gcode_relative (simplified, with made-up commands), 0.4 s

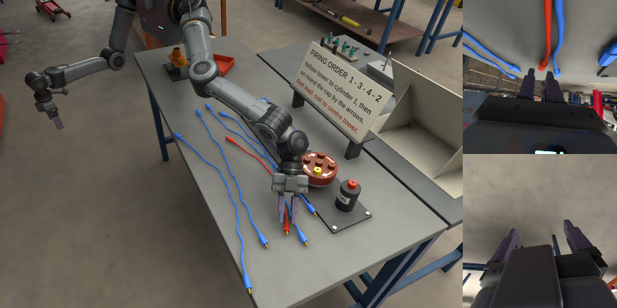R 577 -188 673, 0 0 -100, 0 -100 0, 94. L 299 955 838, 54 48 -70, -66 75 0, 23. Base. Camera 745 1220 1553, -49 -54 -69, -74 67 0

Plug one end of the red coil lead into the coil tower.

T2 G91 G1 X-0.2 Y0.1 Z-17.2
